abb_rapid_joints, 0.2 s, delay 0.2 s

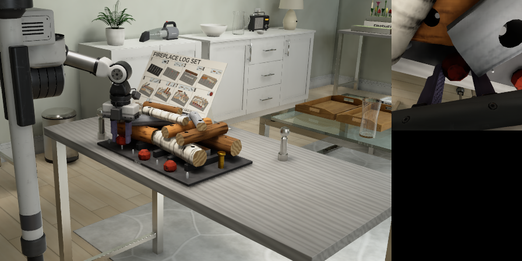R joints -85 99 101 135 92 76 -81, 558 109 49, 0 0 -100, 51 -86 0, 37. Torso joints 592. Base. Camera -304 -1169 565, 65 70 -30, 73 -68 2
MoveAbsJ [-84.9,98.6,100.9,135.4,91.7,76.4,-80.7], vmax, fine, tool0;
g_MoveTo 36.9;
Set_torso [591.7];
Set_base [0.0,0.0,0.0];

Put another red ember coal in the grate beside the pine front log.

MoveAbsJ [-84.4,98.1,102.3,135.0,92.7,76.2,-80.9], vmax, fine, tool0;
g_MoveTo 0.0;
